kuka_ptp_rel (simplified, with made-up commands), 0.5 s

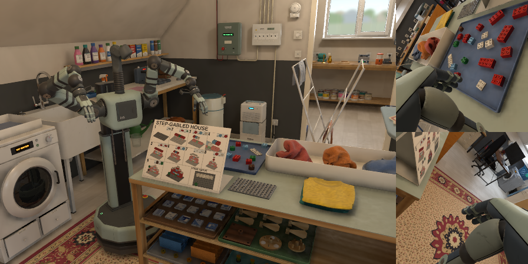R joints 170 59 50 103 83 -19 -52, 435 -356 291, 0 0 -100, 100 0 0, 81, tips 13 -10 103, 18 89 104, 3 90 105, -11 90 102. L joints 157 -10 -61 121 -55 -14 -18, 423 369 192, 0 0 -100, -100 0 0, 81, tips 13 10 103, 18 -89 104, 3 -89 105, -11 -90 102. Torso joints 646. Base. Camera 1953 -882 701, -74 60 -31, 63 77 -2

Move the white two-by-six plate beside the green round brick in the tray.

R: PTP_REL {A1 0.03, A2 0.01, A3 -0.01, A4 -0.05, A5 0.02, A6 -0.02, A7 -0.05}
L: PTP_REL {A1 0.05, A2 -0.07, A3 -0.01, A4 0.08, A5 -0.01, A6 -0.01, A7 -0.01}
SET_base({forward 46.5, left 61.8, turn_left -16.06})
